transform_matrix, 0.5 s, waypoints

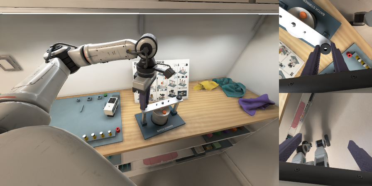R 360 -280 1129, 0 0 -100, -43 -90 0, 128. L 412 193 1031, 0 0 -100, -99 -11 0, 29. Base. Head 33 40. Camera 141 46 1363, 64 42 -64, 54 -84 0
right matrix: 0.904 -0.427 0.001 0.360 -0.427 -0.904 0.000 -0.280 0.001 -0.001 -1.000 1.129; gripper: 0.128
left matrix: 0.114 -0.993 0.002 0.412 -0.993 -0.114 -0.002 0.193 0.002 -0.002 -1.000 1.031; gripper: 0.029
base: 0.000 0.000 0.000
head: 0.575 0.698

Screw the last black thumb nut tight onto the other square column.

left matrix: 0.113 -0.994 0.003 0.413 -0.994 -0.114 -0.002 0.193 0.002 -0.002 -1.000 1.020; gripper: 0.000
